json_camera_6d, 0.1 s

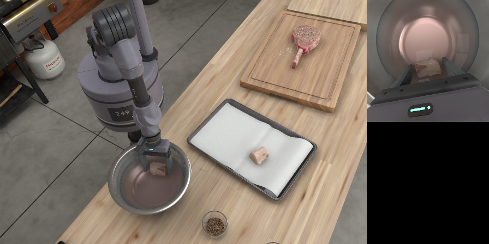R -97 187 1203, 9 80 59, -97 -6 24, 85. Camera 1994, -10 -61 -79
{"arm": {"position": [-0.097, 0.187, 1.203], "rotation": [-0.227, 0.595, -0.771, -0.970, -0.063, 0.237], "gripper": 0.085}}

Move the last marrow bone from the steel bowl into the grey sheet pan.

{"arm": {"position": [-0.097, 0.187, 1.203], "rotation": [-0.227, 0.594, -0.772, -0.969, -0.062, 0.237], "gripper": 0.085}}
